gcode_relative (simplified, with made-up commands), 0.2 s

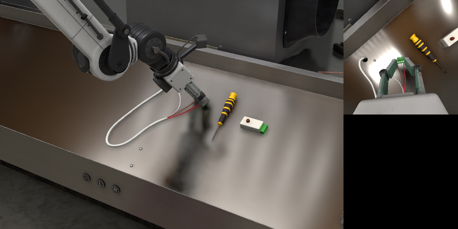R 872 -300 937, 64 -20 -74, -47 -87 -18, 21. Camera -212 -912 1560, 74 47 -47, 54 -84 -1

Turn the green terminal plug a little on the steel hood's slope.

G91 G1 X0.0 Y0.0 Z0.0 A0.0 B0.0 C0.0 S36.2
